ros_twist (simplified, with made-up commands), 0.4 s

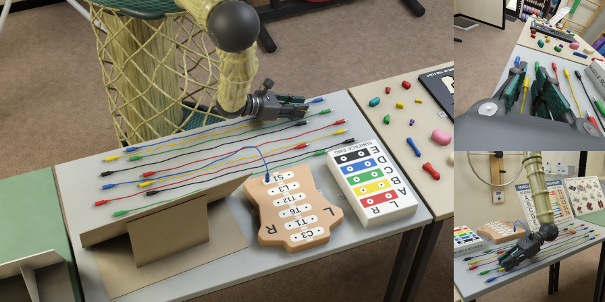R 558 -142 32, 64 69 -35, 73 -68 1, 20. Camera 1133 -1498 1464, -35 57 -74, 86 50 -2

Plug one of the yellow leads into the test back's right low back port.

twist: {linear: {x: 0.000, y: 0.001, z: 0.000}, angular: {x: 0.00, y: 0.00, z: 0.00}}
gripper: {position: 0.001}
